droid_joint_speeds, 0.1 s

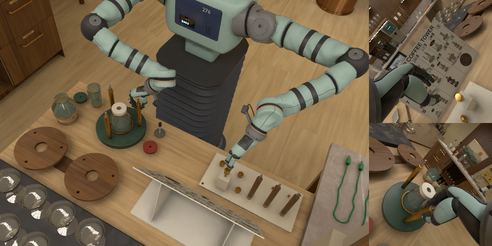R joints 83 23 -95 106 125 -136 -132, 359 -71 151, 0 0 -100, 26 -97 0, 11, tips 13 27 104, 18 51 106, 3 50 105. L joints 37 98 -51 123 73 -44 54, 421 357 230, 0 0 -100, -98 21 0, 30, tips 10 -18 104, 17 -61 106, 3 -61 105. Torso joints 310. Base. Camera 1005 438 1115, -56 -26 -79, -51 85 8

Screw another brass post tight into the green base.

[-0.29, -0.02, 0.30, -0.12, 0.34, -0.63, 0.45, 1.00, 0.000, 0.000, 0.000, 0.000, 0.000, 0.000, 0.000, 0.000, 0.000, 0.00, 0.00, 0.00, -0.01, 0.00, 0.01, -0.01, 0.63, 0.000, 0.000, 0.000, 0.000, 0.000, 0.000, 0.000, 0.000, 0.000, 0.002, 0.000, 0.000, 0.00]
